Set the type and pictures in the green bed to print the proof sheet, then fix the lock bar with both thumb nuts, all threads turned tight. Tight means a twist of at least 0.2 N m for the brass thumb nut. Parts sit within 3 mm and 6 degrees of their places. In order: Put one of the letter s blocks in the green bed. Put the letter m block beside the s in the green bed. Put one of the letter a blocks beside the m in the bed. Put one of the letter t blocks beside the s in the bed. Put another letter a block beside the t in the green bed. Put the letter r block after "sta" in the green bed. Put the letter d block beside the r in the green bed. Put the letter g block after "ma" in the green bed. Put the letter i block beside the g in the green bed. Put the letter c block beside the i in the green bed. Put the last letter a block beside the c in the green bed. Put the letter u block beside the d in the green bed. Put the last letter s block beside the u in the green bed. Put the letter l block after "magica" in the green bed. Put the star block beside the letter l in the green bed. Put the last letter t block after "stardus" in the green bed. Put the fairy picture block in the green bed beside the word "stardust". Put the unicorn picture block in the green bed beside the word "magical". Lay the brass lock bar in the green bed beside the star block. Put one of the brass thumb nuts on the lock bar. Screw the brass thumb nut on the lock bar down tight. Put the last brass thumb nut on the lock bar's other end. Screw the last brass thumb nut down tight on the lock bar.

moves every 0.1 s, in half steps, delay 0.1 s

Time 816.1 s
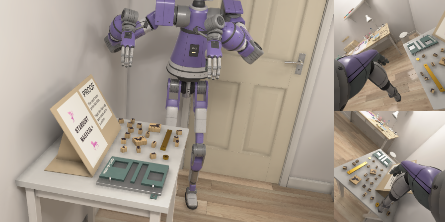C523 R461602634500600500505500400096t515488623i521606624m504606625r487607622e430599710 L552597597500600500495500600096t515512623i521394624m504394625r487393622e609584655

hold
B501501499
B503504496
B506508491
B509512486
B513516482
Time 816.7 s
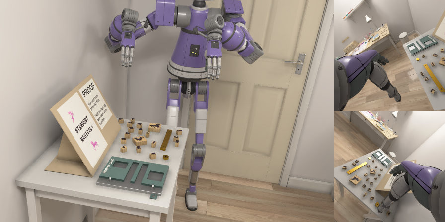C523 R461602634500600500503500400096t515488623i521606624m504606625r487607622e431599711 L552597596500600500496500600096t515512623i521394624m504394625r487393622e610584653

B516519478
B518522474
B521526470
B523529468
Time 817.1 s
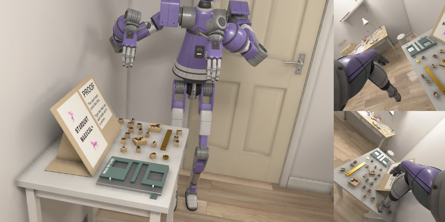C523 R463602634500600500497500400096t515488623i521606624m504606625r487607622e438599712 L552597590500600500503500600096t515512623i521394624m504394625r487393622e613584643

B526532464
B528533461
B530535459
B530536458
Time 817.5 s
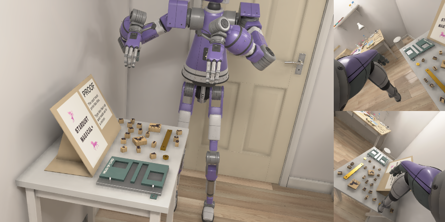C523 R468602632500600500487500401096t515488623i521606624m504606625r487607622e450599712 L551597579500600500513500599096t515512623i521394624m504394625r487393622e617584626

B532538456
B532538455
B533539454
B533539454
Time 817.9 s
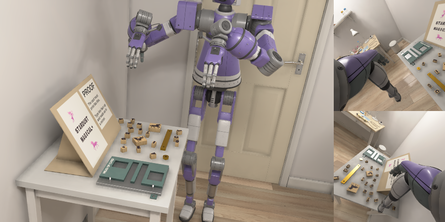C523 R472602630500600500475500403096t515488623i521606624m504606625r487607622e465599711 L548597567500600500525500597096t515512623i521394624m504394625r487393622e620584605

B533539455
B531537457
B530536458
B529534460
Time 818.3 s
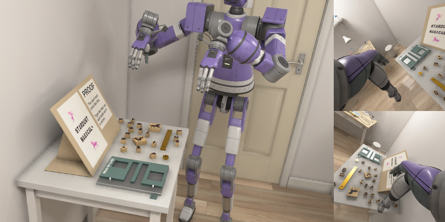C523 R476602626500600500462500407096t515488623i521606624m504606625r487607622e480599709 L543597554500600500538500593096t515512623i521394624m504394625r487393622e619584583

B527533462
B525531465
B523528468
B520524472
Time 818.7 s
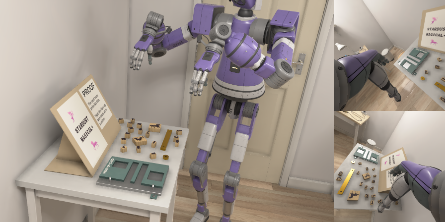C523 R479602623500600500452500412096t515488623i521606624m504606625r487607622e492599705 L538597544500600500548500588096t515512623i521394624m504394625r487393622e617584564

B517521476
B514518479
B512514483
B509511488
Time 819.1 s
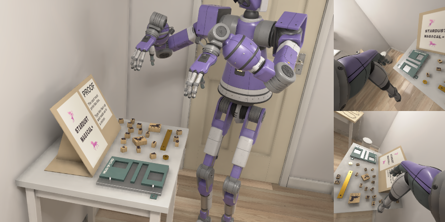C523 R481602621500600500446500416096t515488623i521606624m504606625r487607622e500599701 L534597538500600500554500584096t515512623i521394624m504394625r487393622e614584552

B505507493
B502503496
B504503494
B509508486
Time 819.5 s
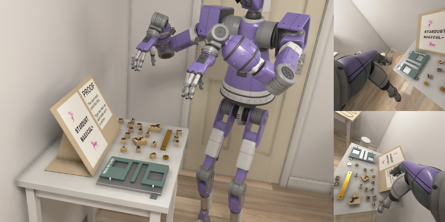C523 R482602620500600500444500417096t515488623i521606624m504606625r487607622e502599700 L532598535500600500556500583096t515512623i521394624m504394625r487393622e613584548

B516514476
B522519466
B528524457
B534528448
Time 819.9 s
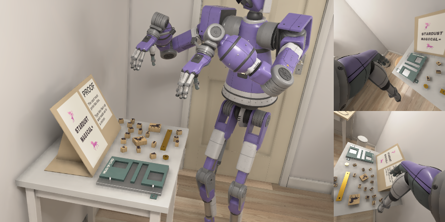C523 R481602621500600500439500421096t515488623i521606624m504606625r487607622e507599699 L526597533500600500561500579096t515512623i521394624m504394625r487393622e607584540

B538531444
B541534438
B543535436
B543534436
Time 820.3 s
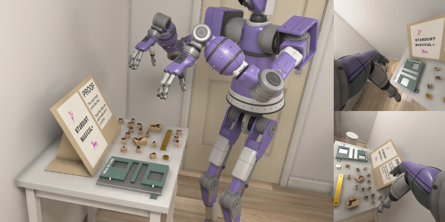C523 R480602621500600500427500432096t515488623i521606624m504606625r487607622e518599694 L510597527500600500573500568096t515512623i521394624m504394625r487393622e591584521

B543534435
B541533437
B538531442
B535529448
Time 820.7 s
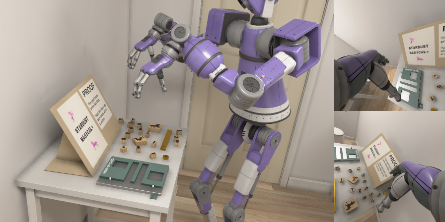C523 R478602621500600500415500447096t515488623i521606624m504606625r487607622e529599686 L490597524500600500585500553096t515512623i521394624m504394625r487393622e569584503

B529525456
B525521462
B518515472
B511509482
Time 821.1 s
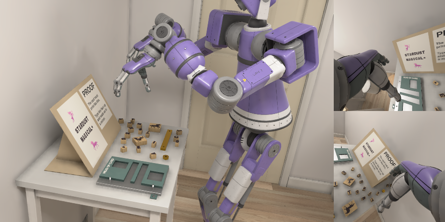C523 R477602621500600500409500459096t515488623i521606624m504606625r487607622e536599679 L476598523500600500591500541096t515512623i521394624m504394625r487393622e551584492

B504504493
hold
hold
hold
